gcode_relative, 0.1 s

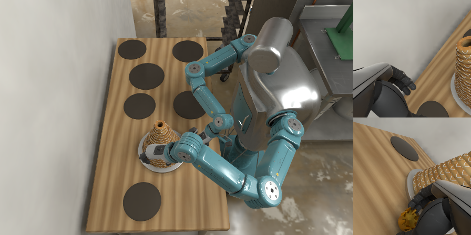R 397 159 909, 0 0 -100, 99 13 1, 51, tips 15 14 125, 21 79 125, 5 80 125. L 584 283 1148, 0 0 -100, -93 37 -1, 55, tips 15 -12 125, 21 -81 126, 4 -82 125. Base. Camera 575 629 1976, -9 -53 -84, -99 15 1

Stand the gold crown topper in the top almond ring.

T1 G91 G1 X0.0 Y0.0 Z0.0 A0.0 B0.0 C0.0 S50.2
T2 G91 G1 X2.3 Y15.4 Z-14.9 A0.2 B-0.1 C-1.9 S55.3
